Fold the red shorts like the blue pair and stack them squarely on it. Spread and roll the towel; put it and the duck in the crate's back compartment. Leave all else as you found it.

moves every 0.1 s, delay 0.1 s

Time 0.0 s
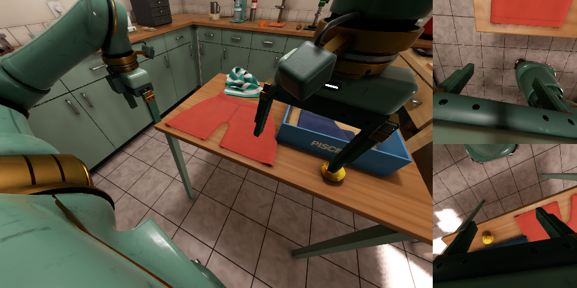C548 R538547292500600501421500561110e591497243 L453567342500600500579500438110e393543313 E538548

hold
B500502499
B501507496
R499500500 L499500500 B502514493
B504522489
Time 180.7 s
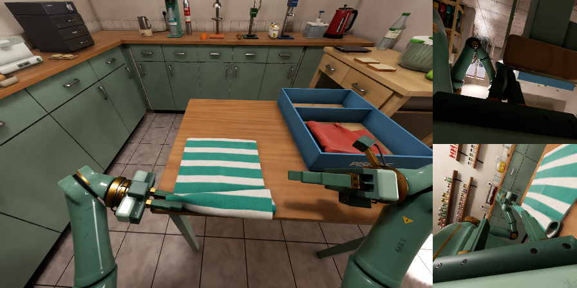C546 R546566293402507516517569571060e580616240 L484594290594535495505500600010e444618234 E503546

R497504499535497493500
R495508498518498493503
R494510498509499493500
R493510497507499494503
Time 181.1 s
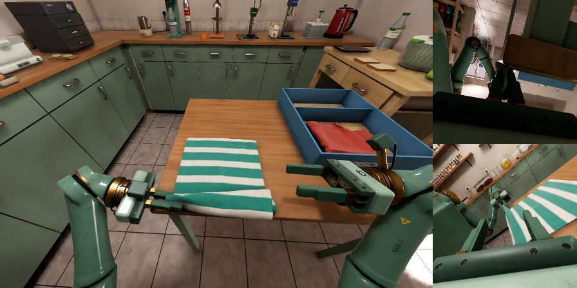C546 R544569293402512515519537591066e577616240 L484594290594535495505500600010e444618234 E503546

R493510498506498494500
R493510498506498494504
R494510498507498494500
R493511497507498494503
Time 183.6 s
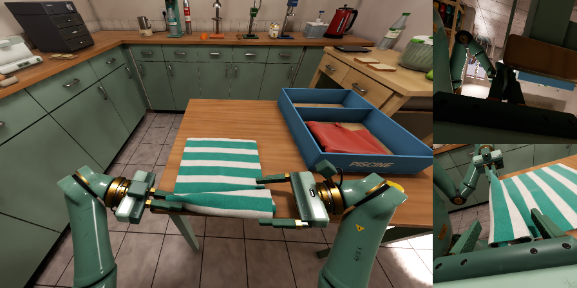C546 R532592291408537512512500599093e564618232 L484594290594535495505500600010e444618234 E503546

R499508500
R498507500
R499506500
R500504499
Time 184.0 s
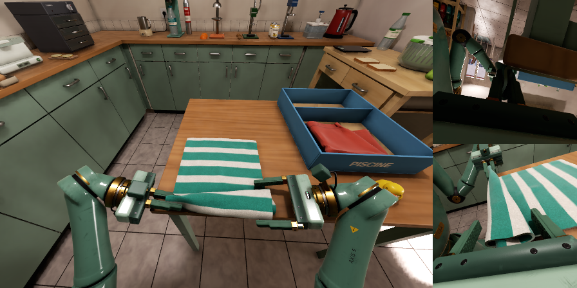C546 R531595291408537512512500599093e562618230 L484594290594535495505500600010e444618234 E503546

hold
hold
hold
R500500500500500500494
hold
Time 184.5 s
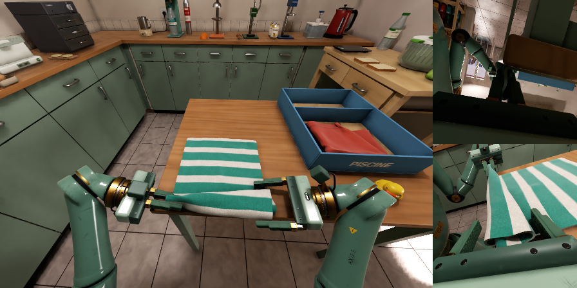C546 R531596291408537512512500599092e562618230 L484594290594535495505500600010e444618234 E503546

hold
hold
R500499500500500500494
hold
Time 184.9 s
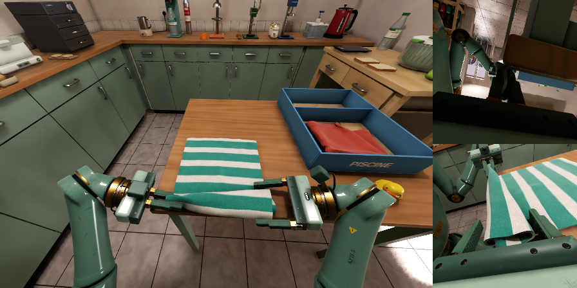C546 R531596291408537512512500599081e562618230 L484594290594535495505500600010e444618234 E503546

hold
hold
R500500499500500499494
hold
R500499499500500500500
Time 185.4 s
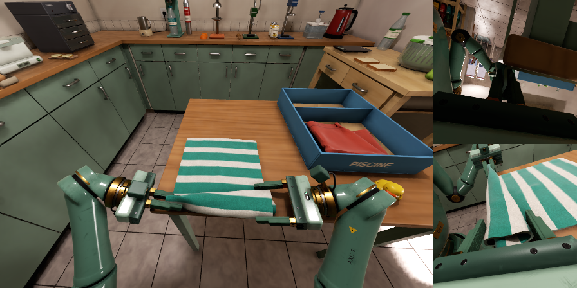C546 R531596291408538512512500599075e562618230 L484594290594535495505500600010e444618234 E503546

hold
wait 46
R500500499500500500494
hold
R499500498500500500492
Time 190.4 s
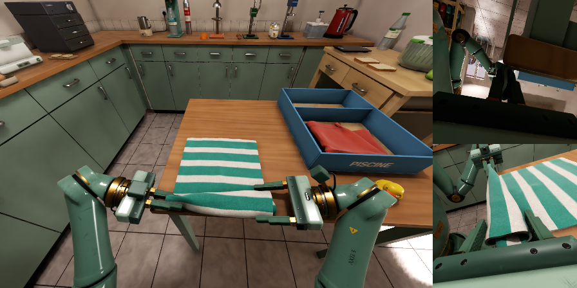C546 R531596291408537512512500599069e562618230 L484594290594535495505500600010e444618234 E503546

hold
R500500497500500500494
R500499497
R500499497500500500494
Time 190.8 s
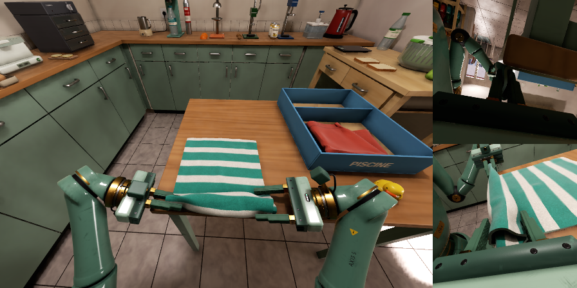C546 R531596290408537512512500599057e562618229 L484594290594535495505500600010e444618234 E503546

R500500497
R500500496500500500494
R500499496
R500499496500500500494
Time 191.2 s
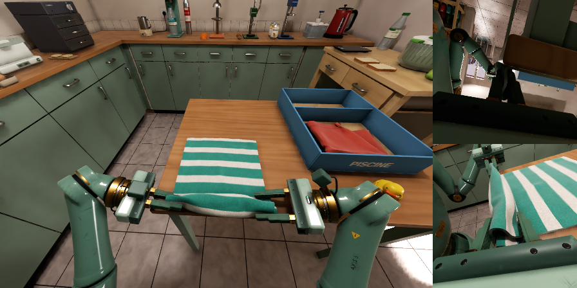C546 R531596289408538512512500599045e562618227 L484594290594535495505500600010e444618234 E503546

R500500496
R500500497500500500494
R500500497
R500500497500500500494
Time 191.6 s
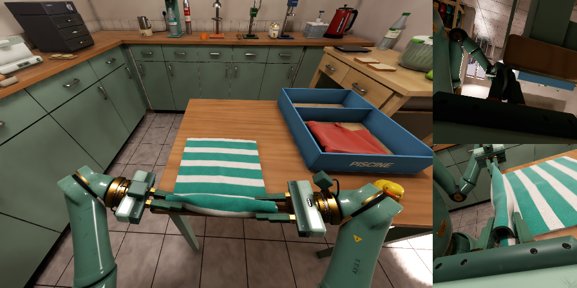C546 R531596287408538512513500599033e562618226 L484594290594535495505500600010e444618234 E503546

R500499497
R499499497500500500494
hold
R500500498
